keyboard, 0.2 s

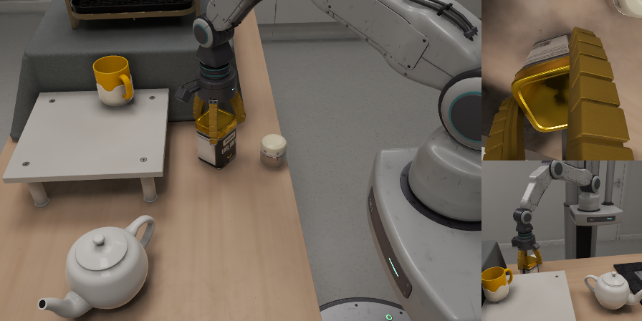R -48 659 832, 1 100 -1, 81 -1 -59, 85. Camera 753, 0 68 74, 100 -1 0

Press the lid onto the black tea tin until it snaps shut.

> r4 x10
